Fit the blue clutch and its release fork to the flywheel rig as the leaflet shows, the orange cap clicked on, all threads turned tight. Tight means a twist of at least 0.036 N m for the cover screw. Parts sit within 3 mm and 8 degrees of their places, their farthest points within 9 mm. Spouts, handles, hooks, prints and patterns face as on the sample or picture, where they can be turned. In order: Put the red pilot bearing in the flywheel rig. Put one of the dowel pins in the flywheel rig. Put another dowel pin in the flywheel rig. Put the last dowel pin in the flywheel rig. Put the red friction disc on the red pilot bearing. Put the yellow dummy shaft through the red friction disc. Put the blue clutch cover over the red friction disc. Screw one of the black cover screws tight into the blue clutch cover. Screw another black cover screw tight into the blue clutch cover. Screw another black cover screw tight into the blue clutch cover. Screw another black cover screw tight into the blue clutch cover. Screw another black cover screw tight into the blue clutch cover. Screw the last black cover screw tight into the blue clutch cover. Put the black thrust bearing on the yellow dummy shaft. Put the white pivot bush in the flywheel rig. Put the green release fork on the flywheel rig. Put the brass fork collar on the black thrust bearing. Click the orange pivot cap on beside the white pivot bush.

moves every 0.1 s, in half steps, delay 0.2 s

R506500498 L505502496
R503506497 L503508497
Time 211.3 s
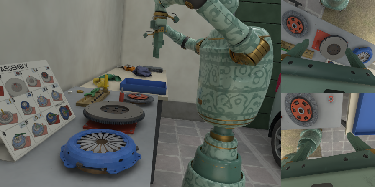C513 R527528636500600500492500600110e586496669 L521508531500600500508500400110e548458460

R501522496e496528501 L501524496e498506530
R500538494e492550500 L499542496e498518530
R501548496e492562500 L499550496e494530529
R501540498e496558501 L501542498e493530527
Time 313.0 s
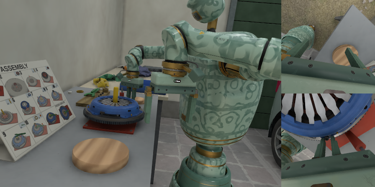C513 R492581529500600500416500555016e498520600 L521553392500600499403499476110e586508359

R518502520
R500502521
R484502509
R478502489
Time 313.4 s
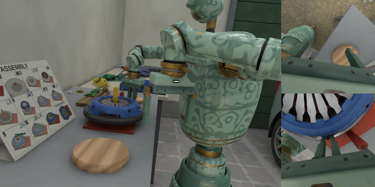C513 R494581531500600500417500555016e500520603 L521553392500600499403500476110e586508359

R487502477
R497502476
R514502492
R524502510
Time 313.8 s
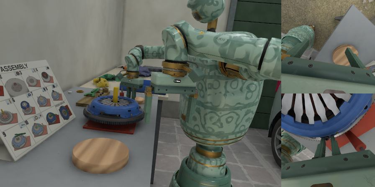C513 R492581529501600500416500555016e498520600 L521553392500600499403499476110e586508359

R518502520
R500502521
R484502509
R478502489
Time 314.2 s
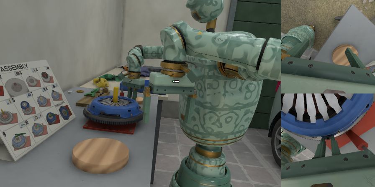C513 R494581531500600500417500555016e500520603 L521553392500600499403500476110e586508359

R487502477
R497504476
R514504492
R524502510
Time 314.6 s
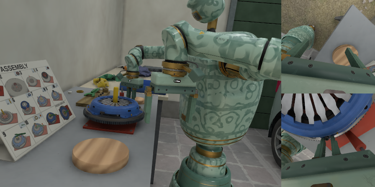C513 R492581529500600500416500555016e498520600 L521553392500600499403499476110e586508359

R518502520
R500500521
R484500509
R478502489
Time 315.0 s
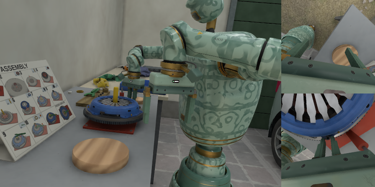C513 R494581532500600500417500555016e500520603 L521553392500600499403500476110e586508359

R487504477
R497504476
R514502492
R524502510
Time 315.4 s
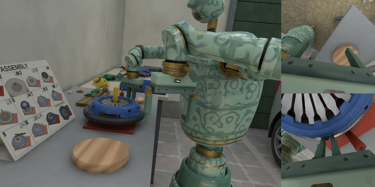C513 R492581529501600500416500555016e498520600 L521553392500600499403499476110e586508359

R518500520
R500500521
R483500507
R478504489
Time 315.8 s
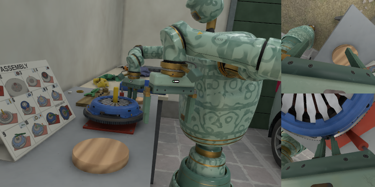C513 R494581532500600500417500555016e500519603 L521553392500600499403499476110e586508359

R487504477
R498502478
R512502492
R521502509
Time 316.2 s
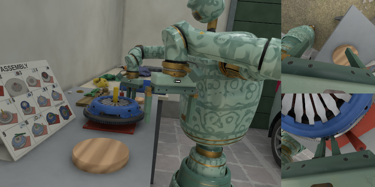C513 R492581529500600500416500555016e498520600 L521553392500600499403499476110e586508359

R515502517
R499502519
R488502510
R483502492
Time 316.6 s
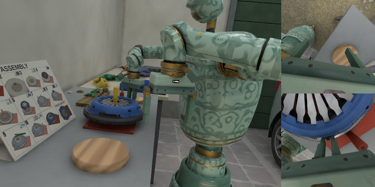C513 R493581531499600500417500555016e499520602 L521553392500600499403500476110e586508359

R489502482
R498502480
R512502492
R519502507
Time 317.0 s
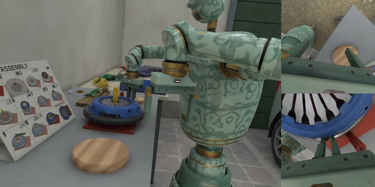C513 R492581529500600500416500555016e498520600 L521553392500600499403499476110e586508359

R513502515
R500502516
R488502510
R484502494
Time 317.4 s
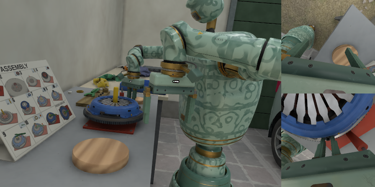C513 R493581531499600500417499555016e499519602 L521553392500600499403500476110e586508359

R484502488
R485502490
hold
hold
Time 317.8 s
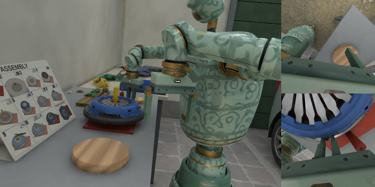C513 R492581530501600500416501555017e498520601 L521553392500600499403499476110e586508359

hold
R501500502501504504500
R505498505501506504484
R507498504
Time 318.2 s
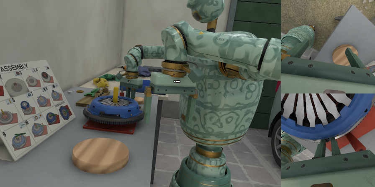C513 R492581529500600500417500556016e498519601 L521553392500600499403499476110e586508359

hold
hold
R503498503500502500500
R503500503502510499500
R503500503502518499500
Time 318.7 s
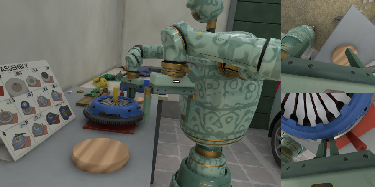C513 R492581529499600500418499557011e498519601 L521553392500600500403500476110e586508359

R503500503502522499500
R503500503500522500500
R505500503499518498500
R505500503499514498500
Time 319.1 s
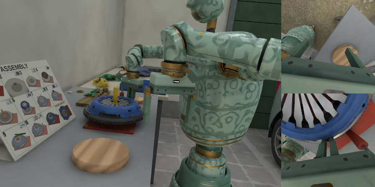C513 R492581529499600500425499566011e498519601 L521553392500600500403500476110e586508359

hold
hold
R502502501500500500500
hold
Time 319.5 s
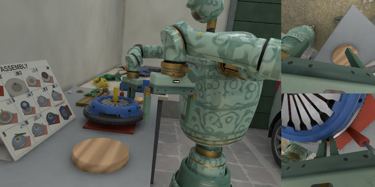C513 R492581529499600500430500572011e498518601 L521553392500600500403500476110e586508359

hold
hold
R500502500
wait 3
R500502500500500500510
R500502500500500500504
hold
R504498501
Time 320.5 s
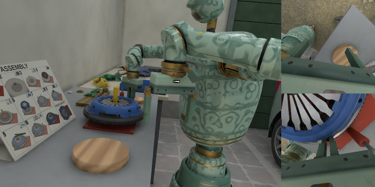C513 R492581529499600500430500572021e498518601 L521553392500600499403499476110e586508359

R505492505500502500500
R506482507
R504470507
R502456508
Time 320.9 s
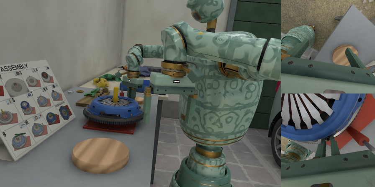C513 R493579530500600500431500572015e498517601 L521553392500600499403500476110e586508359

R498444507502498499500
R480436516502494499500
R456432529500492500514
R435444543500492500500
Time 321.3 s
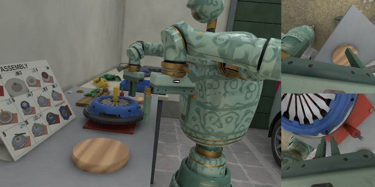C513 R492569531500600500430500571015e499510603 L521553392500600499403499476110e586508359

R420464556500492500500
R413490560500492500500
R411504560500494500500
R411516560502494501500
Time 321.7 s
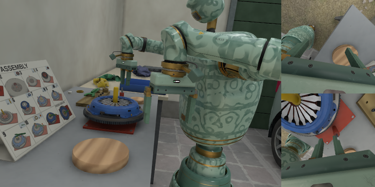C513 R478559541500600500426500567029e504508609 L521553392500600499403499476110e586508359

R411522560502494501500
R411530560501494502500
R414536557501494502500
R418548554501494502500
